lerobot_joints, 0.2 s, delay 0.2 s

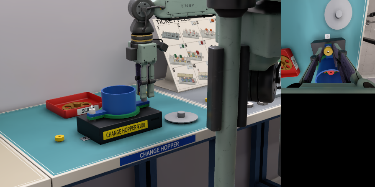R joints 43 112 -77 123 -65 88 162, 575 150 104, 0 0 -100, -99 -16 0, 31. Torso joints 606. Base. Camera -683 594 479, 91 -31 -28, -34 -94 -3
{"j1.pos": 43.4, "j2.pos": 111.9, "j3.pos": -77.1, "j4.pos": 122.9, "j5.pos": -64.9, "j6.pos": 88.1, "j7.pos": 162.3, "grip.pos": 26, "t1.pos": 605.6, "forward.pos": 0.0, "left.pos": 0.0, "turn_left.pos": 0.0}

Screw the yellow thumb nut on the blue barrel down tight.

{"j1.pos": 42.6, "j2.pos": 109.2, "j3.pos": -75.9, "j4.pos": 122.9, "j5.pos": -66.4, "j6.pos": 90.6, "j7.pos": 145.5, "grip.pos": 26, "t1.pos": 605.6, "forward.pos": 0.0, "left.pos": 0.0, "turn_left.pos": 0.0}
